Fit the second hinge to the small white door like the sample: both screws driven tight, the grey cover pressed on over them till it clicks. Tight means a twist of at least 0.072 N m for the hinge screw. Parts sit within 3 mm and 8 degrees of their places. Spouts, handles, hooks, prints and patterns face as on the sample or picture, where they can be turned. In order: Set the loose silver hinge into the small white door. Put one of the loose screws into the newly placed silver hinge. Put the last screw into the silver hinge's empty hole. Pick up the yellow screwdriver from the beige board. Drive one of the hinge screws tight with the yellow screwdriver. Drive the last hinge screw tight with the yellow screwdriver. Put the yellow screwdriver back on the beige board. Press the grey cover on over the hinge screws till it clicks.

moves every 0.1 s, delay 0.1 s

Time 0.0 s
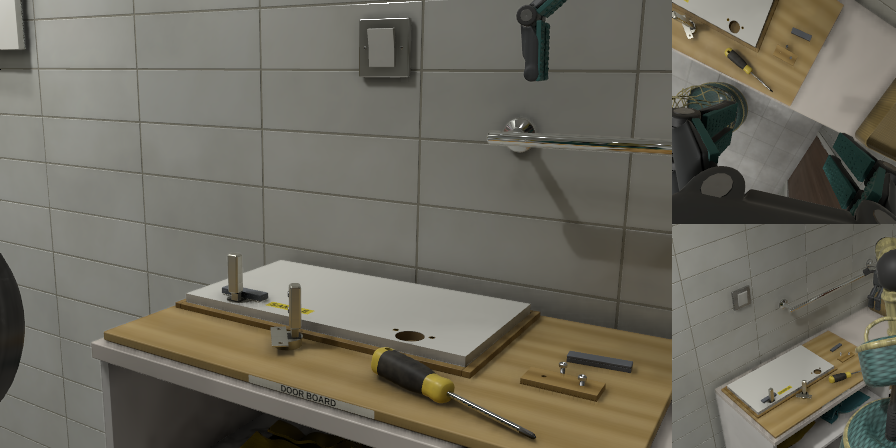C512 R554504392499600500592501460112e440411375

hold
B500500494
B500500481
B500500469
R500500498 B500500467
B500500479
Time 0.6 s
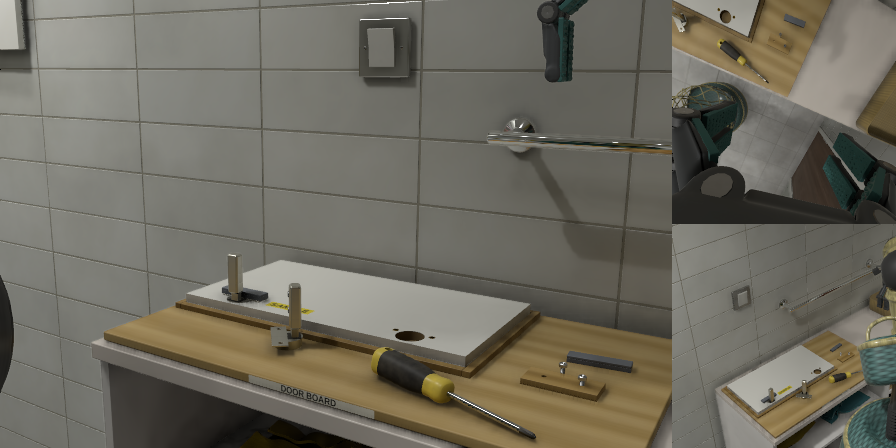C512 R556504380499600500589501454112e441411372

R499499502
R499499503
hold
hold
hold
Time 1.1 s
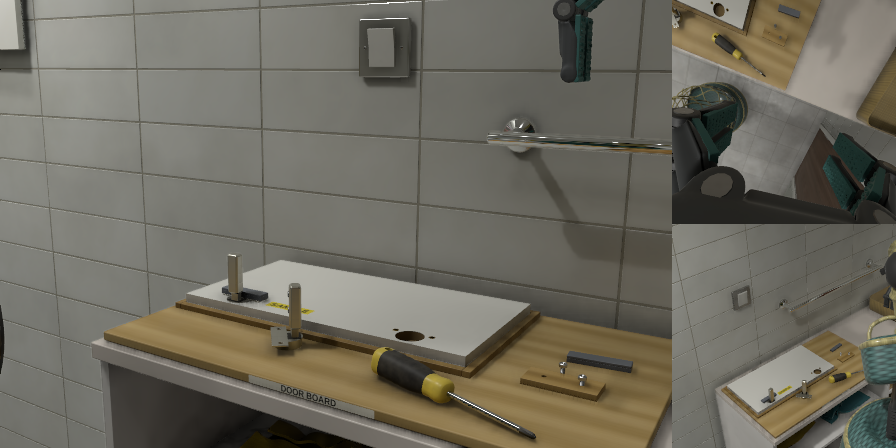C512 R556504376499600500588501452112e441411370

hold
hold
R499501501
R498504503499498501500
R497508506499496503500
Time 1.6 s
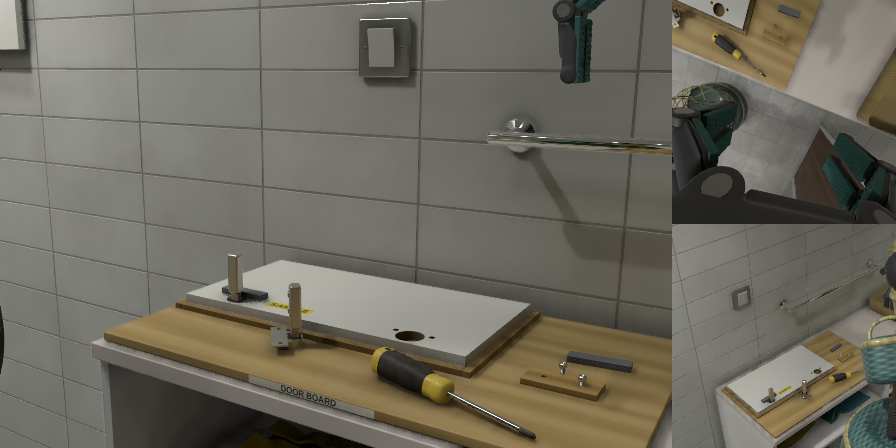C512 R556505376499600500588501452112e441411370

R496512509498495505500e511500497
R494517511497493506500e514500496
R492520514497491507500e516501496
R490522517497490508500e519502496
R489525518497488509500e522502496
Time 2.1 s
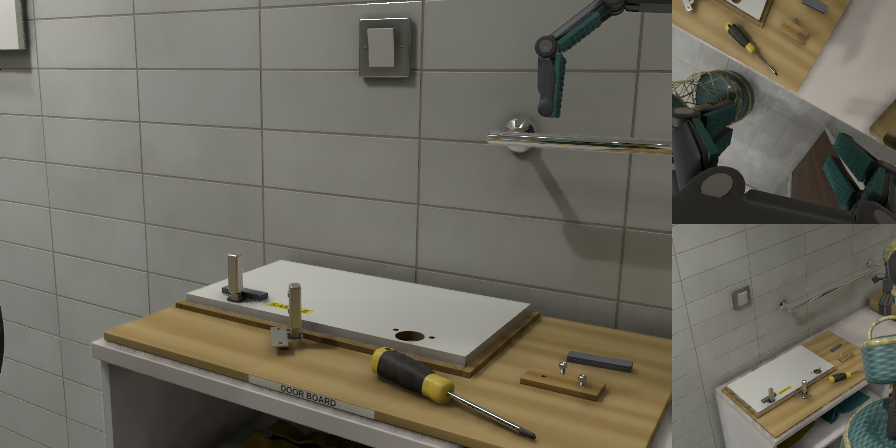C512 R553513383489599495593509464112e447412369

R486527519496486510500e524503495
R483528521496485511500e527504494
R481528523496483512500e529505494
R479527523497482512500e531506493
R477527523497481512500e533507492
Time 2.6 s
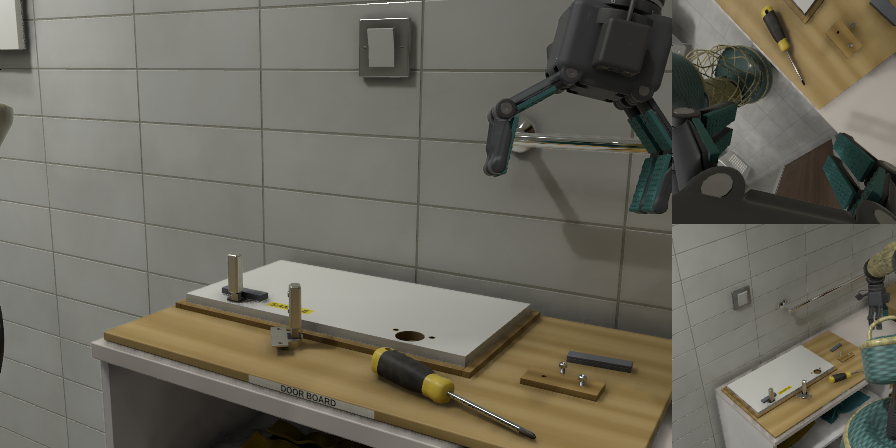C512 R545528394473594482596526490112e461414367

R475525523497479512500e535508491
R474523524497478512500e536510490
R474520523498477512500e537512490
R473517522499476512500e537513489
R473514522500476512500e538515488
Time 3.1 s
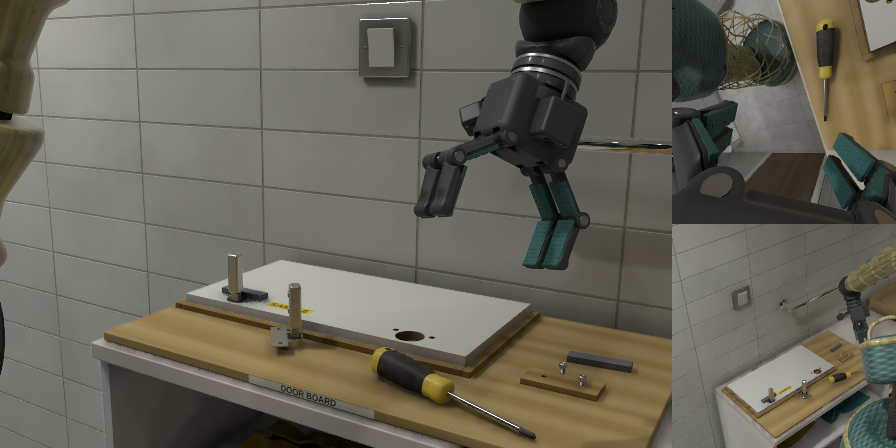C512 R531540406464586463584547527112e479419362

R474510522501476511500e538516487
R475506521502475509500e538517486
R476503520503475508500e537519485
R478499519504476507500e536521485
R480496519505476506500e535522485
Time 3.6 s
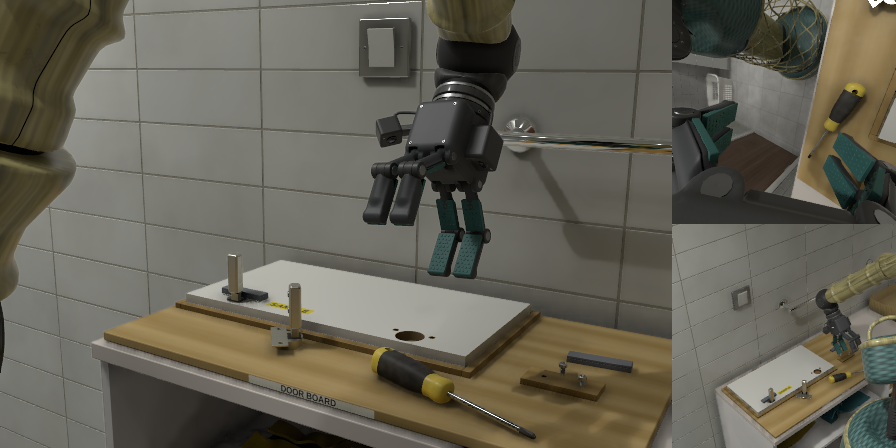C512 R518544418470581449554558562112e498427356

R481494519506477505500e534522486
R481494520507479503500e532523489
R482494522508481501500e529523492
R482496524509483500500e527522495
R480498525510486499500e524521498
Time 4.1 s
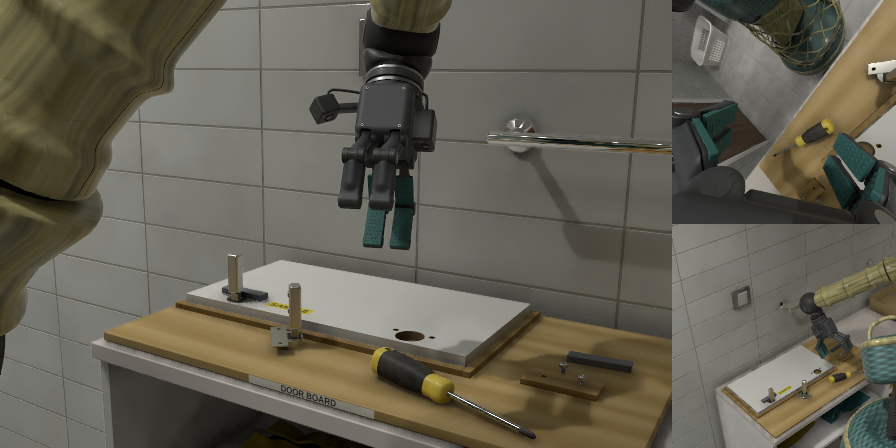C512 R508541430487586451520551584112e515439349

R478500526512488499500e522520500
R477500526513490499500e520520502
R477499526513491499500e518519503
R477498525513493500500e516519504
R478497522512494501500e515517503
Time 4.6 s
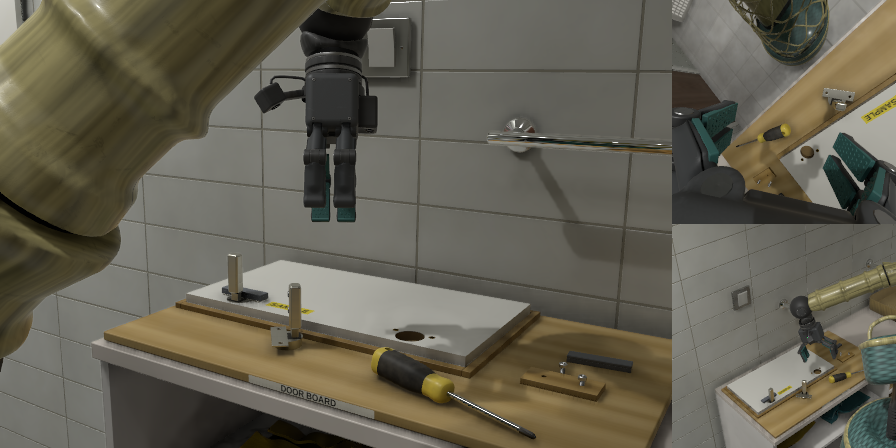C512 R497541444499595470502530595112e526449350

R480495520511494501500e514516503
R482494518511495501500e512515502
R483494516510496501500e511514501
R485493513509497501500e509512500
R487494511508497501500e508510500
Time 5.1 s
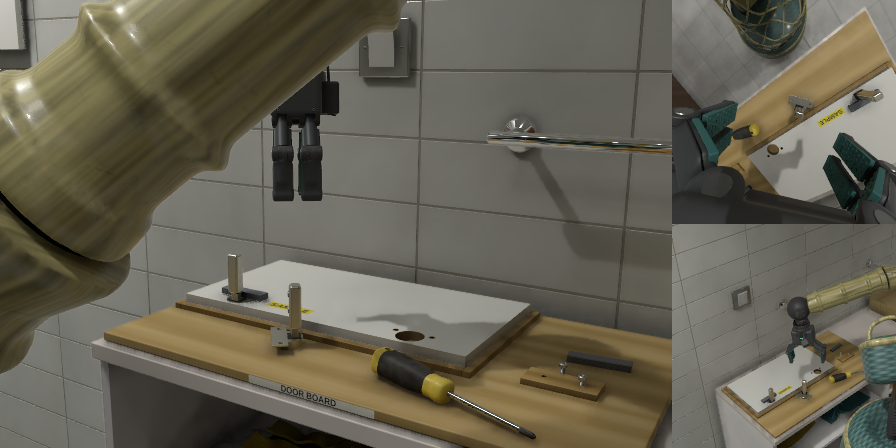C512 R487537454501599489493511599112e533457352

R490494509507498501500e507509499
R492495507505498501500e506507500
R494496505504498500500e504505500
R496497503503499500500
hold
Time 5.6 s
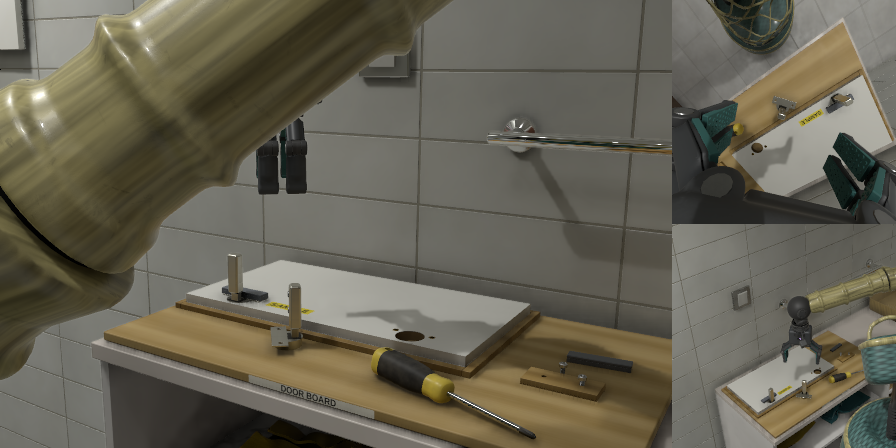C512 R483535458500600499489501599112e536461352

hold
R500501500500500500460
R499507500500500500460
R499515500500500500460
R500527500500500500463
